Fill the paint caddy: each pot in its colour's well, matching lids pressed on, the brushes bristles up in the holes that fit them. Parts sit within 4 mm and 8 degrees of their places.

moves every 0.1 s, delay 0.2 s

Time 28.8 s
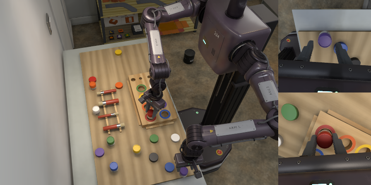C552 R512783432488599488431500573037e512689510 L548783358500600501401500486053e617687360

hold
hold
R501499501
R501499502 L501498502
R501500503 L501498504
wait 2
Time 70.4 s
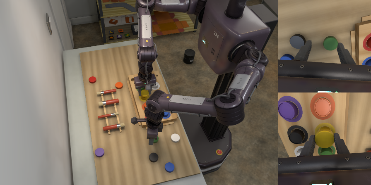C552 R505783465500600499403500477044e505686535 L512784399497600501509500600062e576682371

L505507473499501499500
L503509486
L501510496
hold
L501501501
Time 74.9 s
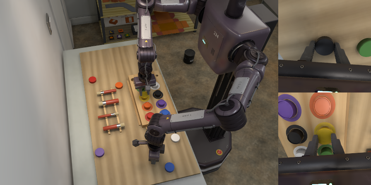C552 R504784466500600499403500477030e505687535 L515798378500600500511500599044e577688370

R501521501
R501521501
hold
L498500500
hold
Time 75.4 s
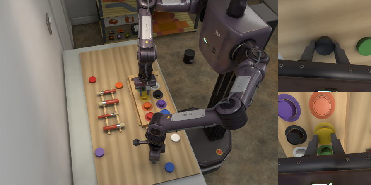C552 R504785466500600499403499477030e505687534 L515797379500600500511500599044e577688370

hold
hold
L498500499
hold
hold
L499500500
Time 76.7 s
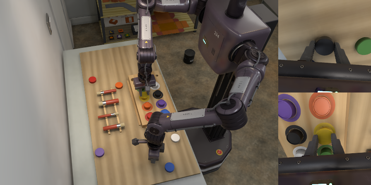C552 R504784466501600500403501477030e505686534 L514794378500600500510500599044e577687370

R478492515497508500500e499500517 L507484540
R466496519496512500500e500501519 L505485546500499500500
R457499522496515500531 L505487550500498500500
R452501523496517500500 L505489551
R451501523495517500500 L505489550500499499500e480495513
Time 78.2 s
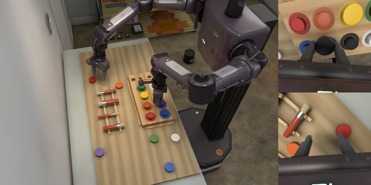C552 R439784497489598481414501551061e505692551 L521779451501600500504500600044e554680392

R486510507499506502500 L504506529
R496509501 L503508519
R501506500 L503510510
L502511502
L501507499
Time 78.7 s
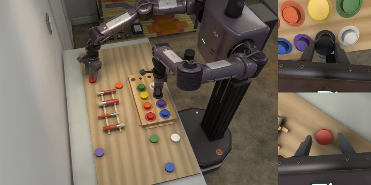C552 R425790503483597480423500564061e505699542 L523781471501600500503500600044e545681407

hold
hold
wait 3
R505499499 L503499499
hold
R504498499 L503500499
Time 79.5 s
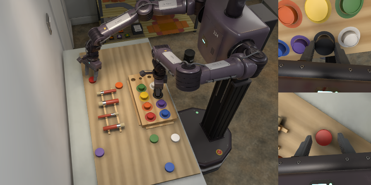C552 R425790503483597480423500564061e505699541 L523784471501600500503500600044e545683408

L502500499
hold
hold
L502500499
L502502499
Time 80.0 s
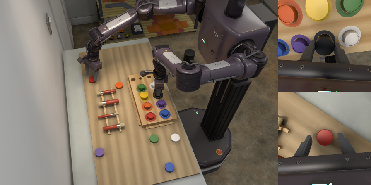C552 R426790503483597480423500564061e505699542 L524784471501600500503500600044e545683408

L502505499
L502506499
L501507500
L501506500500500501512
hold
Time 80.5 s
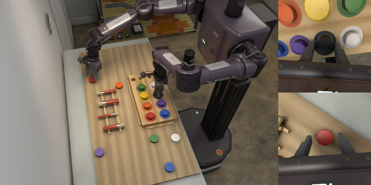C552 R426790503483597480423500564061e505699542 L524786471501600500503500600044e545684408

hold
hold
R503500500
R503507500 L501494499
R504513499 L502489499
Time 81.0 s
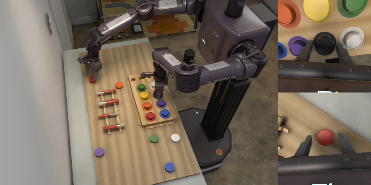C552 R426790503483597480423500564061e505699542 L524788471500600500503500600056e544685408

R503513500 L502488499
R503510500 L501490500
R503505499 L501494500
hold
R504499501
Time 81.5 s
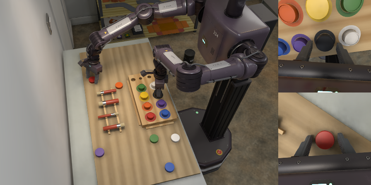C552 R426797502483597480423500564061e506703538 L524783471500600500503500600056e545683408

R504499501500500500460 L501499499500500500474
R504498500500500500460
R504498500500500500460
hold
L502500500
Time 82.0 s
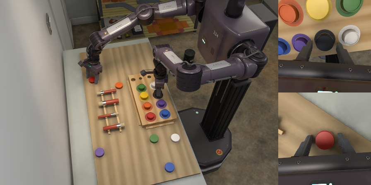C552 R426797503483597480423500564061e506704538 L524783471500600500503500600053e545683408

R504499500500500500460
R504499500500500500490
R504499500500500500490
R504499500500500500490 L501500499
L501502499
L501505499
L501509500
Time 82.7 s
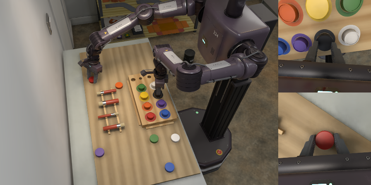C552 R426797503484596480423500564044e506704538 L524783471500600500503500600030e545683408

L501512500
L502516499
L501519499
L501520499
hold
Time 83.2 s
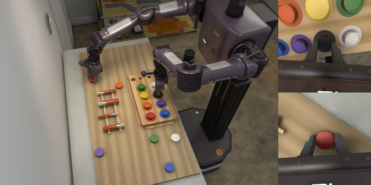C552 R426797503483596480423500564044e506704538 L524785471500600500503500600031e545684408

hold
hold
hold
hold
R501493499 L502511499
R503487497 L502502499
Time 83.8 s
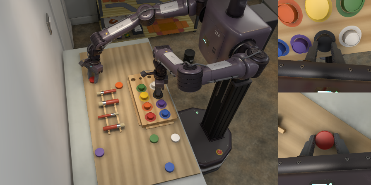C552 R427797503483596480423500564044e506704537 L524785471500600500503500600031e545684408

R510486492500501500500 L502494497
R520486486 L502488493
R531485478500501500500 L504487485
R538485472500501500500e499489514 L506492474
R541488468500501500500 L505496462501501500500
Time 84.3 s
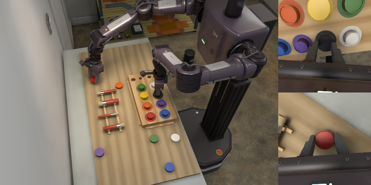C552 R430792499483597480424500565044e505700546 L524782470501600499503500600030e545683406

R541490466500501500500 L504498453501502500531e522492465
R542491466500501499500 L505500448e525492466
R542491467500501499500 L506501448500501500500
R541491467500502500500 L506501448500502500500
R542491467 L506501447
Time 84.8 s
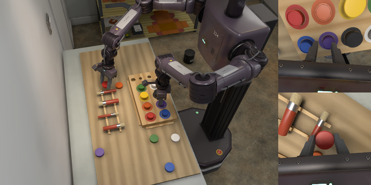C552 R451786482483596480426500567044e506695553 L526780448500600500505500600030e556678389

R542492467500501500500 L506502447499501500500
R541493467500501499500e498498478 L505503447499502500500
R541493468500501499500 L505504447e530499481
R541493468500502500500 L505504448500501500500
R541494468 L505503448500502500500
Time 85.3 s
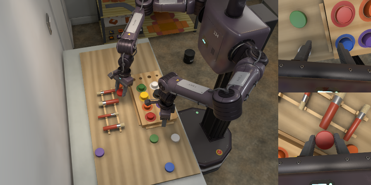C552 R471782466482596481427500569044e505695546 L528781422500600500507500600061e575678372

R541495468500501500500 L505504448e528511486
R541496468500501500500 L505505448499501500500
R541498468500502500500 L506506449499502500500
R538500470 L505506451e517511494
R534501474500501500500 L504506454500501500500e511511496
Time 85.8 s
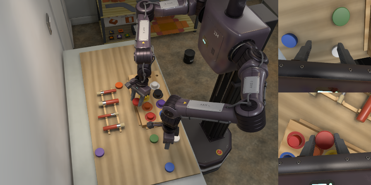C552 R493778448481596481429500571044e506695531 L530783393500600501510499599061e592681364

R526504481 L504507463500501500500
R519507487 L503507473499501500500
R510510494499501500500 L502509485499501500500
R504510499 L500509495
R501507502 L501506500
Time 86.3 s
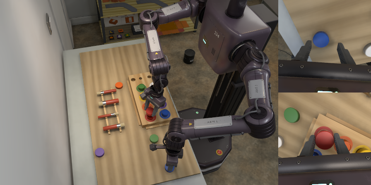C552 R511780432481597482431500572044e510698515 L533788367501600501513499599061e599685361

R500502502
hold
hold
hold
hold
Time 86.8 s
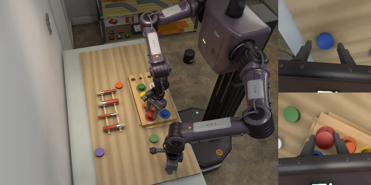C552 R512783432481596482432500573044e511700515 L533791365500600500514500599061e598686361

R500499502 L500499502
R498499502 L499499504
hold
R500500502
hold
hold
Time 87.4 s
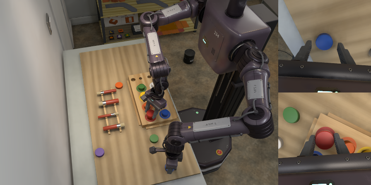C552 R511783432481596482431500573044e510700515 L533791366500600500513500599061e598686362

R501500502
R501501502
R501504502
R500506502
R500507501
R501505501500500500512
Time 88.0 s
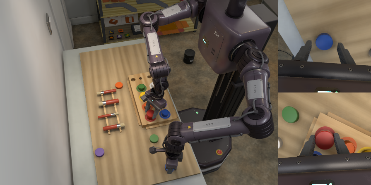C552 R511784432481596482432500573044e510700515 L533791366500600500513500599061e598686362

R501503502
hold
R501500502
hold
hold
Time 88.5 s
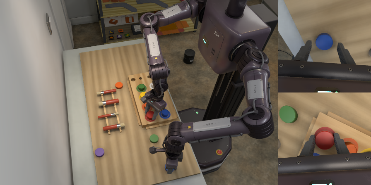C552 R511787432481596482431500573044e511702515 L533791366500600500513500599061e598686362

hold
R501494501 L502506501
R501488501 L502513501
R499487500e500491497 L502513501e496510502
R497490498 L501510501e496511501
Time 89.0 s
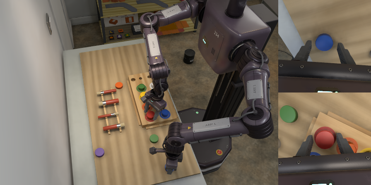C552 R511786432481596482431500573056e511701515 L533792366500600500513500599061e598686362

R499494499 L501505500
hold
L501499502
R500499502500500500474 L501499502500500500460
L501499501500500500460
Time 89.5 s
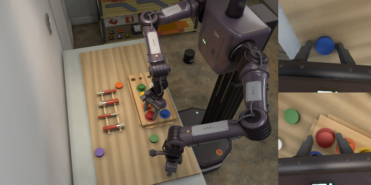C552 R511782431481596482431500573056e510698515 L533797365500600500514500599061e597690362

L501499501500500500460
R501500501 L501499501500500500460
L501499501500500500460
L501499501499500500490
L501499501499500500490
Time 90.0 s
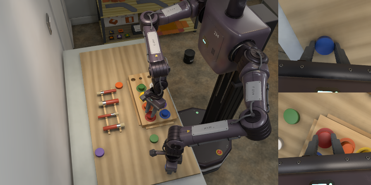C552 R510782431481597482431500573030e510698515 L533797366500600500514500599045e597690362

R501502501 L501499501500500500490
R501505501
R501510501
R501514501
R501519502
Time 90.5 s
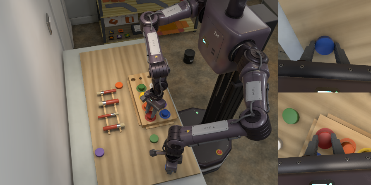C552 R510784431481596482431500573030e511699514 L533797365500600500514500599045e597690362

R501522502
R501523502
hold
hold
hold
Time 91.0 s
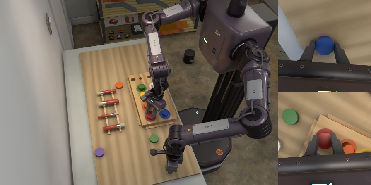C552 R510784431479596481432500573030e511700514 L534797366500600500514500599045e596690362

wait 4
L498500499
L498500498
hold
hold
R501515502 L499494501
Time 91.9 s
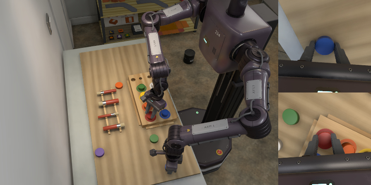C552 R510784431480596481432500573030e511700514 L533797365500600500514500599045e596690362

R501506503 L499488503
R501497503 L499486511500499500500
R499489505 L500486521
R496486511500500499500 L501485532500499500500
R491489519501499499500 L502485541500498500500
